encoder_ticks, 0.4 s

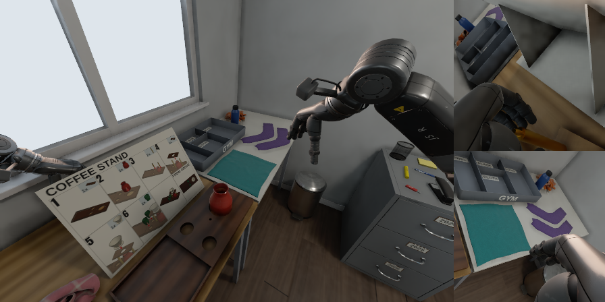R joints 97 57 -55 111 -105 101 -133, 473 -266 1115, 0 0 -100, 100 0 0, 96, tips 15 -12 123, 21 106 124, 4 106 125, -13 107 122, -28 104 102. L joints 80 46 -52 41 97 -85 -68, 604 426 913, 0 0 -100, -52 85 0, 33, tips 15 -23 124, 21 -70 125, 4 -72 125, -12 -73 122, -28 -75 109. Torso joints 242. Base. Camera 127 -13 1350, 82 -13 -55, -14 -99 1
3155,2694,1425,3316,852,3199,540,96,15,-12,123,21,106,124,4,106,125,-13,107,122,-28,104,102,2959,2570,1460,2511,3146,1076,1275,33,15,-23,124,21,-70,125,4,-72,125,-12,-73,122,-28,-75,109,242,0,0,2048

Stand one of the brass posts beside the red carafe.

3155,2694,1425,3316,852,3199,540,96,15,-12,123,21,106,124,4,106,125,-13,107,122,-28,104,102,2959,2570,1460,2511,3146,1076,1275,25,15,-29,125,22,-68,127,3,-68,126,-12,-73,122,-28,-76,110,242,0,0,2048
